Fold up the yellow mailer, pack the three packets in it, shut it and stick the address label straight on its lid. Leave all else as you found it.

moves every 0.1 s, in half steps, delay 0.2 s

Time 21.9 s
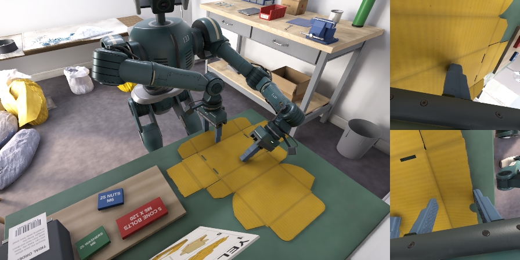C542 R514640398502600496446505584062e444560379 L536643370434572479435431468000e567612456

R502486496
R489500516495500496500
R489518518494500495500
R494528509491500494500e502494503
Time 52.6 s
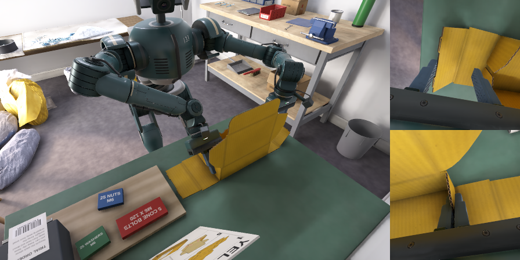C542 R514642356535574442415500448002e431564374 L569632401495600497415495448062e586595476

L466494478
L478498484498500504460
L519496509493500510460
L561494535489500518460
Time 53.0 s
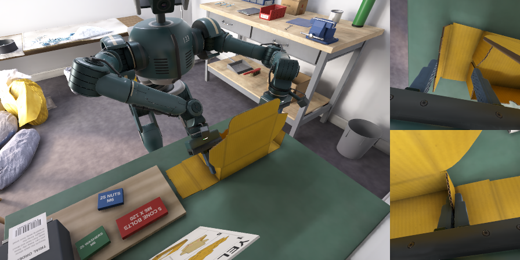C542 R514642356535574442415500448002e431564374 L563629397495600497415494448061e583593471

L582494551485500521460
L580498551485500521460
L564512540483500525500
L547524527483500527500
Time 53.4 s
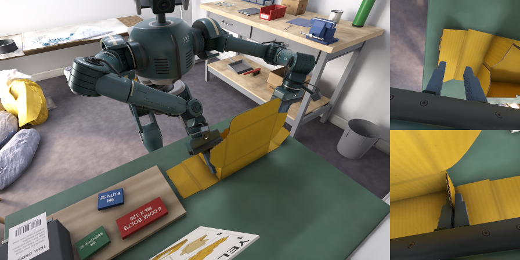C542 R515642357536574443415500447002e430564374 L575628405483598489417480449028e588595481

L526520515490500517500
L508508504496500505500
hold
hold
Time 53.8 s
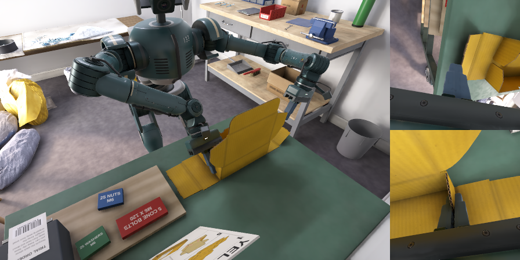C542 R515642357536574443415500447002e430564374 L584631410468593481421462452000e591599494

L502500499
hold
L497520500496500505500
L492554499491500514500
L482566493487498522500
L467548479485498526500
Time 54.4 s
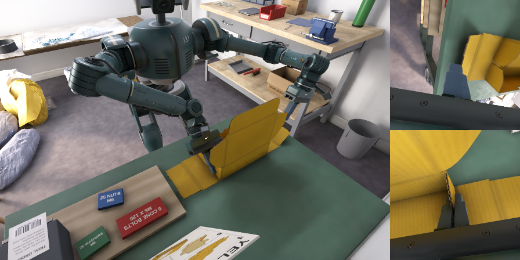C542 R515642357536574443415500447002e431564374 L584633410467592479421461452000e591600494

L455524469485500523500
L452508468487500517500
L458500474491500514510
L461502477490500517508
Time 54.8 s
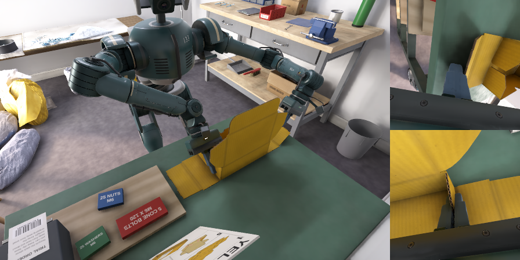C542 R515642357536574443415500447002e431564374 L577643406451582470430443457000e590608497

L466506481491502519520
L469498481488502521500
L465490479488502521528
L473484483491500514500
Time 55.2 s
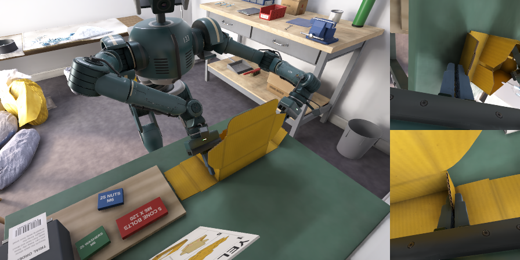C542 R513642355534574441414499449002e430564374 L572641403442572463439431461011e588612497

L475478483493500510521
L469478478496500508500
L461478474
L460478472502500496500
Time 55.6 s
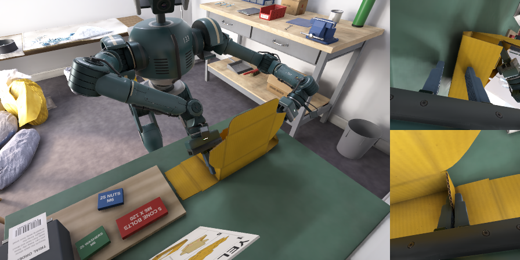C542 R514642356535574442415500448002e431564374 L566638400435564459446423466042e588613496

L461482474506500491500e500482470
L461486474509500486500e499476466
L461492474513500483500
L461498474515500479500
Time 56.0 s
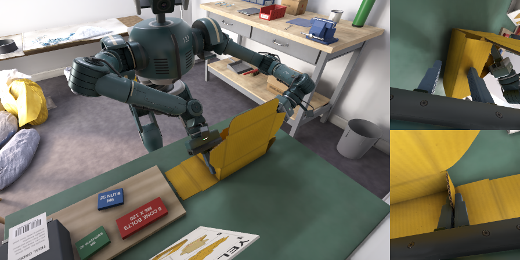C542 R514642356535574442415500448002e431564374 L558632395435565459445424466047e587612491

L470504480514498475500
L485508486513496468500
L497512490511494464500
L501514492509492461500
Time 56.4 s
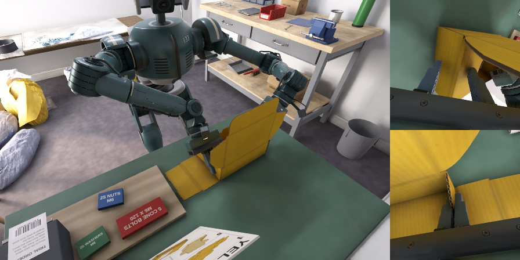C542 R514642356536574442415500447002e431564374 L550631390449579466433439458047e586605481

L504514492506492461500
L503514490503492460500
L504516489498492460500
L506516488492492459500
